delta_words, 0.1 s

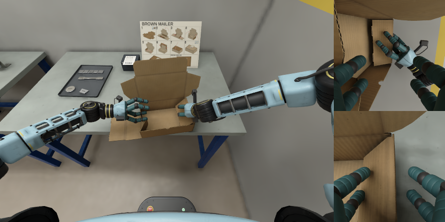R 106 531 423, -16 76 63, 99 7 15, 49, tips 18 -33 131, 19 33 131, -19 33 131, -19 -44 131. L -100 469 369, 95 22 20, 22 -98 5, 62, tips 19 39 131, 19 -39 131, -19 -39 131, -19 39 131. Base. Head 0 52. Camera 1433, 0 79 62, 100 0 0

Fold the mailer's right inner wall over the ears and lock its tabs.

R right 1 down 4 away 11 cw 1 tipright 2 close 9t500505500i500495500m500495500r500502500 L left 3 down 8 away 2 tipaway 0 open 16i500484498m500480497r500501500 B500500500
